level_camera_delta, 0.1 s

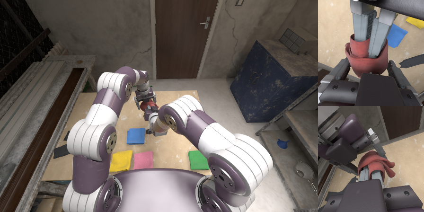R -56 650 499, -26 40 88, 94 29 15, 10. L -77 671 534, 6 100 1, -95 6 -29, 94. Base. Head 0 52. Camera 1783, 0 79 62, 100 0 0

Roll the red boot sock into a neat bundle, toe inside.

R500500500500500500490 L501511500500500500500 B500500500
